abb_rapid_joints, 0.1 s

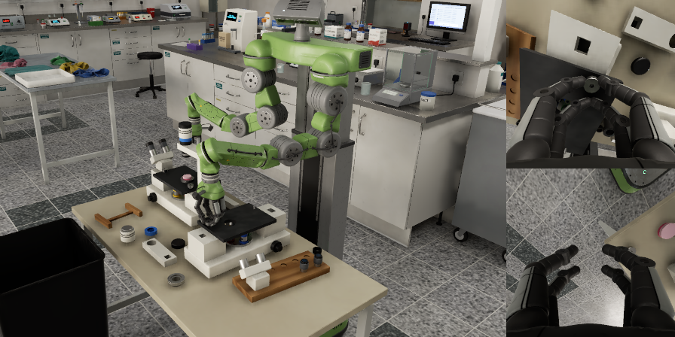R joints 75 -26 79 54 130 135 0, 180 -568 98, 0 0 -100, 58 81 0, 35, tips 18 -26 146, 18 25 147, -18 25 147, -18 -26 147. L joints -7 1 75 30 129 135 -116, 560 142 153, 0 0 -100, 31 -95 0, 14, tips 20 16 145, 18 -14 145, -18 -4 145, -18 5 145. Torso joints 658. Base. Camera 1373 1384 976, -57 -72 -39, -79 62 2
T_ROB_R: MoveAbsJ [75.4,-26.4,78.8,53.8,129.6,135.3,-0.3], vmax, fine, tool0;
T_ROB_R: g_MoveTo 34.7;
T_ROB_R: Set_thumb [18.5,-25.6,146.4];
T_ROB_R: Set_index [18.4,25.1,146.6];
T_ROB_R: Set_middle [-18.4,25.1,146.8];
T_ROB_R: Set_ring [-18.4,-25.5,146.5];
T_ROB_L: MoveAbsJ [-6.7,1.4,75.3,30.0,129.2,135.3,-116.2], vmax, fine, tool0;
T_ROB_L: g_MoveTo 14.4;
T_ROB_L: Set_thumb [19.7,16.1,145.4];
T_ROB_L: Set_index [18.4,-14.3,145.4];
T_ROB_L: Set_middle [-18.4,-4.4,145.4];
T_ROB_L: Set_ring [-18.4,5.1,145.4];
Set_torso [658.0];
Set_base [0.0,0.0,0.0];

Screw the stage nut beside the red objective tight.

T_ROB_R: MoveAbsJ [75.5,-26.4,78.7,53.8,129.6,135.2,-0.4], vmax, fine, tool0;
T_ROB_R: g_MoveTo 35.1;
T_ROB_R: Set_thumb [18.5,-25.3,147.2];
T_ROB_R: Set_index [18.4,25.1,146.9];
T_ROB_R: Set_middle [-18.4,25.4,146.9];
T_ROB_R: Set_ring [-18.4,-25.8,146.6];
T_ROB_L: MoveAbsJ [-6.9,0.7,75.9,30.2,129.0,135.9,-116.1], vmax, fine, tool0;
T_ROB_L: g_MoveTo 13.9;
T_ROB_L: Set_thumb [19.8,17.2,145.5];
T_ROB_L: Set_index [18.4,-14.8,145.9];
T_ROB_L: Set_middle [-18.4,-5.2,145.3];
T_ROB_L: Set_ring [-18.4,6.0,145.3];
